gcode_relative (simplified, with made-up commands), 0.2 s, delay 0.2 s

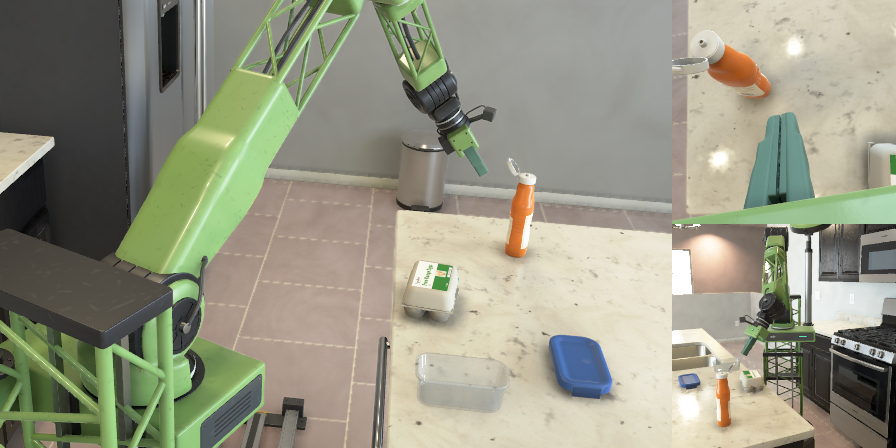R 1003 -156 224, 31 -51 -80, -85 -53 0, 0. Base. Camera -734 -719 911, 80 43 -42, 49 -87 6

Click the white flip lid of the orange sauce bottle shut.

G91 G1 X37.7 Y6.2 Z19.3 A2.9 B1.9 C2.9 S0.0
